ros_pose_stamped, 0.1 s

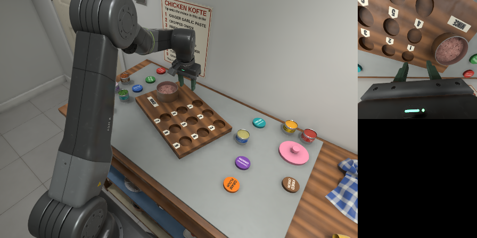R 689 144 147, 17 2 -99, -12 99 0, 47. Base. Camera 79 -293 701, 55 44 -71, 63 -78 0
pose: {position: {x: 0.6890, y: 0.1440, z: 0.1474}, orientation: {x: -0.059, y: 0.995, z: 0.007, w: 0.086}}
gripper: {position: 0.0475}
base: {forward: 0.0000, left: 0.0000, turn_left: 0.000}

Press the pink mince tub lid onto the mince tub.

pose: {position: {x: 0.6946, y: 0.0903, z: 0.1423}, orientation: {x: -0.038, y: 0.996, z: 0.001, w: 0.086}}
base: {forward: 0.0001, left: -0.0001, turn_left: 0.000}
